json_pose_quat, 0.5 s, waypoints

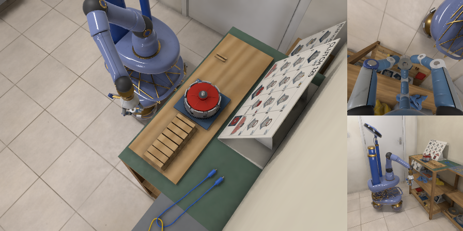R 276 -342 555, -1 -1 -100, 6 100 -1, 26, tips 0 -22 145, 20 10 145, -17 8 143. Base. Camera 870 -659 1838, -29 29 -91, 78 63 -5
{"arm": {"position": [0.276, -0.342, 0.555], "rotation": [0.003, -0.028, -1.000, 0.005], "gripper": 0.026, "thumb": [0.000, -0.022, 0.145], "index": [0.020, 0.010, 0.145], "middle": [-0.017, 0.008, 0.143]}, "base": [0.000, 0.000, 0.000]}

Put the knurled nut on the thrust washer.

{"arm": {"position": [0.276, -0.342, 0.695], "rotation": [0.004, -0.006, -1.000, -0.001], "gripper": 0.011, "thumb": [-0.001, -0.010, 0.140], "index": [0.012, 0.004, 0.142], "middle": [-0.009, -0.001, 0.139]}}
